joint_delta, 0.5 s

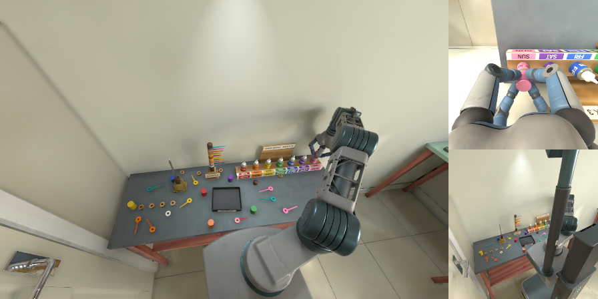R joints 79 -36 58 54 -1 68 -82, 475 -517 104, 1 0 -100, 77 64 0, 21, tips 0 -18 155, 19 0 157, 0 22 157, -21 0 157. Torso joints 575. Base. Camera 18 144 787, 66 -16 -73, -23 -97 0

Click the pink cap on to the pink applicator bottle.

R513481499481510520497485t500533475i449500452m500449453r552500452 B500500500
